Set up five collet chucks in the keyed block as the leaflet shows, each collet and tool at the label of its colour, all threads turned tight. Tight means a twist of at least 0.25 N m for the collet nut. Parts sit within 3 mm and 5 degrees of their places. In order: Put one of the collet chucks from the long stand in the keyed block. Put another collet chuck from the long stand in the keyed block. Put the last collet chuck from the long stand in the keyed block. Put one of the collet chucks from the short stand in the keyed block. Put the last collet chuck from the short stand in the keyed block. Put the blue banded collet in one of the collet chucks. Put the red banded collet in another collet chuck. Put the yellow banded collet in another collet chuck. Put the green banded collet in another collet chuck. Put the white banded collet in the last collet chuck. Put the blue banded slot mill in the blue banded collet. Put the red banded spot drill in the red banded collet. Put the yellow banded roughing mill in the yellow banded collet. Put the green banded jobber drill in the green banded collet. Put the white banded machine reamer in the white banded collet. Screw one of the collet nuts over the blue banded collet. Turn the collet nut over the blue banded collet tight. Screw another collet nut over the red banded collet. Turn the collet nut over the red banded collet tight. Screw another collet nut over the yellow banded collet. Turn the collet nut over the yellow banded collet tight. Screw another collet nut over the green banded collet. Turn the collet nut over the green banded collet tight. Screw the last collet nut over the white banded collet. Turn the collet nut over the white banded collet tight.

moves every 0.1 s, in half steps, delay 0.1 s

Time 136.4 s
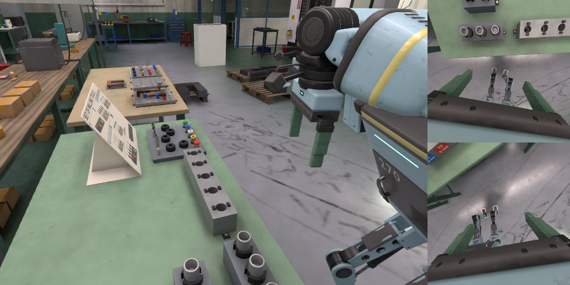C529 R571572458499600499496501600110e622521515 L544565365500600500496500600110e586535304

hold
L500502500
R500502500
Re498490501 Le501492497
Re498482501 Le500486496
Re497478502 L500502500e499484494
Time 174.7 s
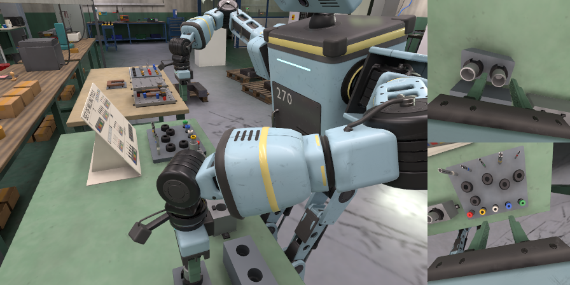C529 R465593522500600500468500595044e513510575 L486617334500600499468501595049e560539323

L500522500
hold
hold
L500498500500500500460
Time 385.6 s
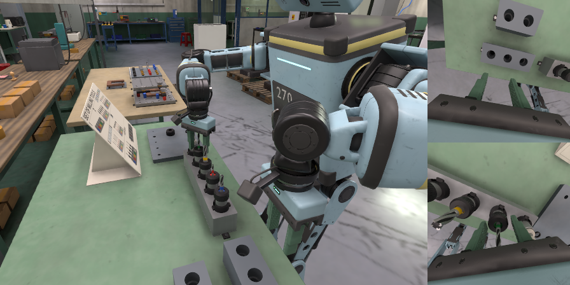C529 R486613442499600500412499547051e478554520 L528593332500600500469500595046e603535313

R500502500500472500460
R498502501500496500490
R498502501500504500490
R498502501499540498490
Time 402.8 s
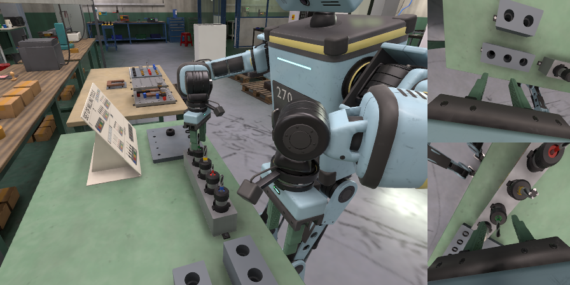C529 R486604442499600499465498406056e480563520 L528593332500600500469500595046e603535313

R483430538499466498500
R467460567499462498500
R457492589502462499500
R453502599500462500500
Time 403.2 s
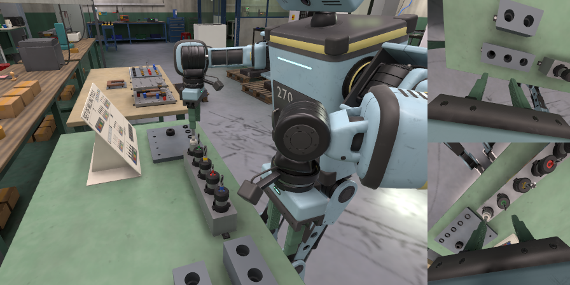C529 R482590451499600498488498401056e479551528 L528593332500600500469500595046e603535313

R453510599500460500500
R455520595500460500500
R456532592500460500500
R456546588501460502500
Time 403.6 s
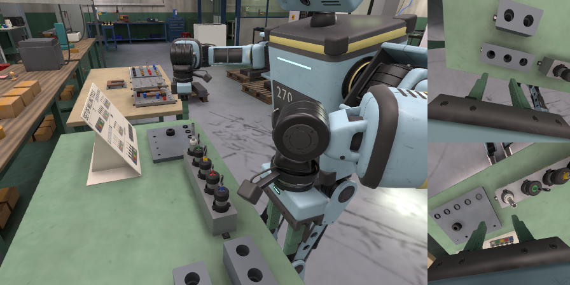C529 R472592472499600498518499402056e485552549 L528593332500600500469500595046e603535313

R458556584501460502500
R460558583500460500500
R460558583500460500500
R462558582501460502500
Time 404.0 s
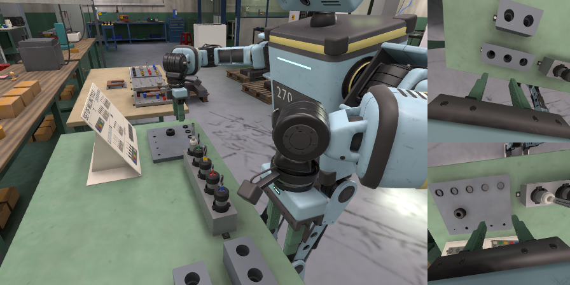C529 R462603491500600499547499412056e494555563 L528593332500600500469500595046e603535313

R463560584501460502500
R461558585500460500500
R461558580500460500500
R463556577501462502500
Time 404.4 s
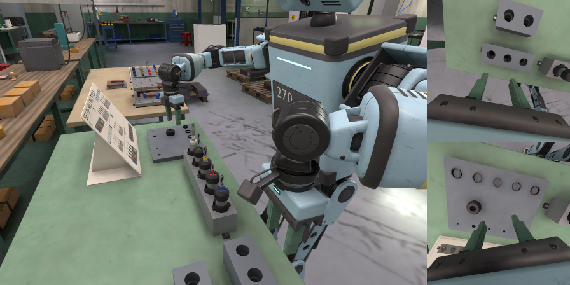C529 R453617509500600499572499430056e501557572 L528593332500600500469500595046e603535313

R469552566501468502500
R479542544500480500500
R488528523498490501500
R496514509
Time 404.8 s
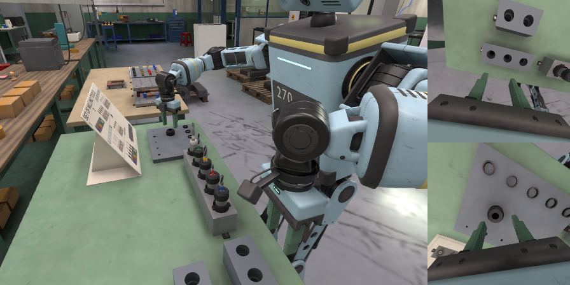C529 R446628523500600499586500449056e504559574 L528593332500600500469500595046e603535313

R499502503501498502500
hold
hold
hold
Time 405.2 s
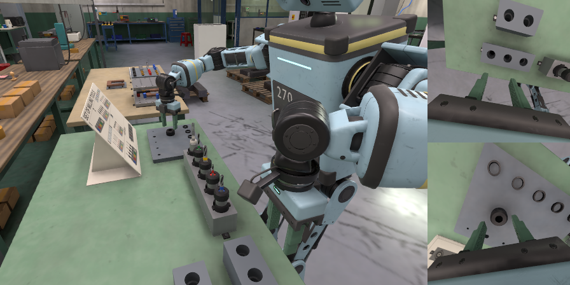C529 R445630525499600499587500451056e504559575 L528593332500600500469500595046e603535313

R500514500
R500526500
R502530499
R502526499500500500460
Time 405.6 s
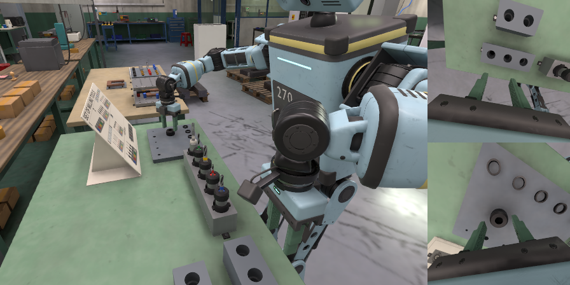C529 R445633524499600499587500451056e504560574 L528593332500600500469500595046e603535313

R500516500500500500460
R500506500500500500460
R500502500500500500490
R500500500500500500490
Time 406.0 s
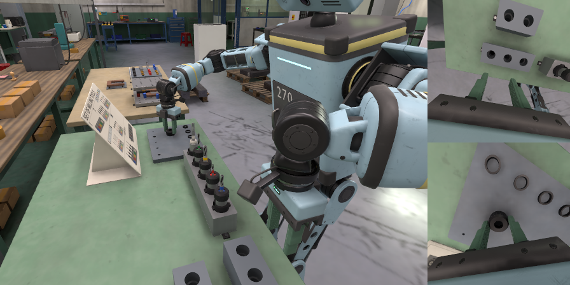C529 R446636524499600499587500451041e504562574 L528593332500600500469500595046e603535313

R501486497500500500490
R503470494500496500500
R510454478500476500500
R519448461499452498500
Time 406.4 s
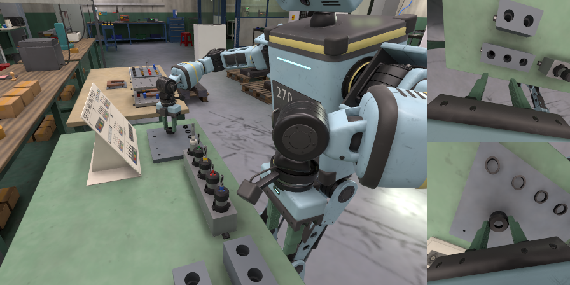C529 R446632523499600499589500454041e504561574 L528593332500600500469500595046e603535313

R524450449501434497500
R528454445501422497500e484486488
R528456445499416498500e484484488
R528458445499416498500
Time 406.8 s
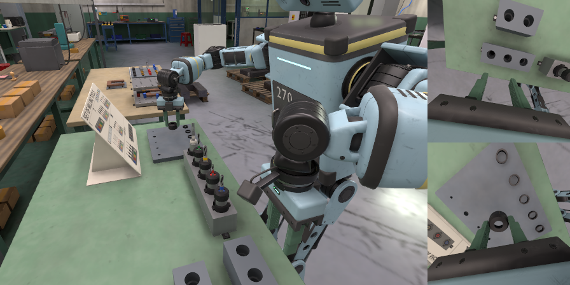C529 R452621512500600499600500506041e502558573 L528593332500600500469500595046e603535313

R529458446500416500500
R529458446500416500500
R528458445499416498500
R528458445499416498500
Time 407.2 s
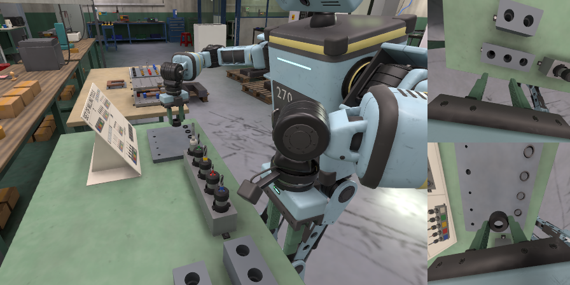C529 R459612500500600500576500565041e498556569 L528593332500600500469500595046e603535313

R526456446499416498500
R528458445499416498500e474484467
R528458445500416500500
R528458445498416501500
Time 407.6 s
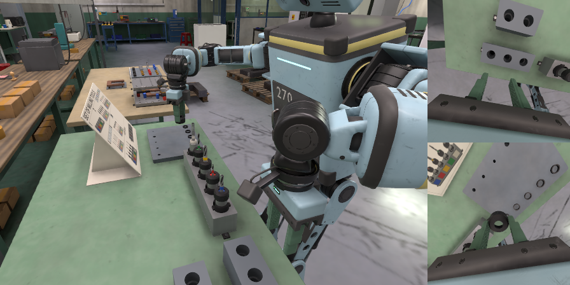C529 R465602488500600500520500598041e493554562 L528593332500600500469500595046e603535313

R528458445499416498500
R526458446500416500500
R528460445498416501500
R531464441499416498500
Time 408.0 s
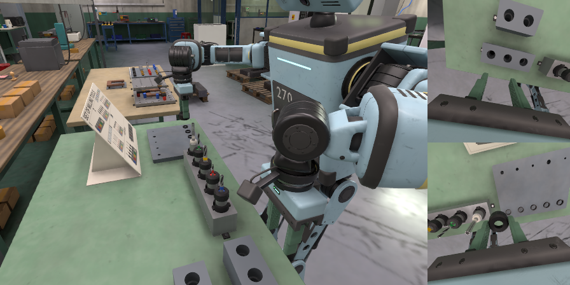C529 R471593476499600500457499590041e487551553 L528593332500600500469500595046e603535313

R530470439499416498500e476482447
R531482441498420501500
R524498454498444501500
R517510469500470500500
